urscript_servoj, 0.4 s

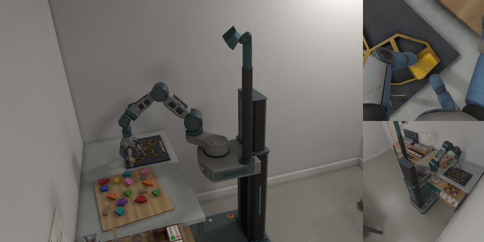R joints 55 -40 36 97 0 47 -12, 559 -244 45, 0 0 -100, 100 -5 0, 37, tips 0 -28 157, 114 0 146, 0 28 157, -114 0 146. Torso joints 573. Base. Camera 544 1517 1042, -17 -90 -41, -97 22 -8
servoj([0.9556, -0.6915, 0.6287, 1.6925, -0.0013, 0.8206, -0.2134])
rq_move(195)
set_thumb([0.000, -0.028, 0.157])
set_index([0.114, 0.000, 0.146])
set_middle([0.000, 0.028, 0.157])
set_ring([-0.114, 0.000, 0.146])
set_torso([0.573])
set_base([0.000, 0.000, 0.0000])

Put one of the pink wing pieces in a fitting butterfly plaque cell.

servoj([0.9101, -0.7351, 0.5621, 1.7237, -0.0026, 0.8537, -0.2285])
rq_move(177)
set_thumb([0.000, -0.034, 0.157])
set_index([0.123, 0.000, 0.139])
set_middle([0.000, 0.034, 0.157])
set_ring([-0.123, 0.000, 0.139])
set_base([0.000, 0.000, 0.0002])
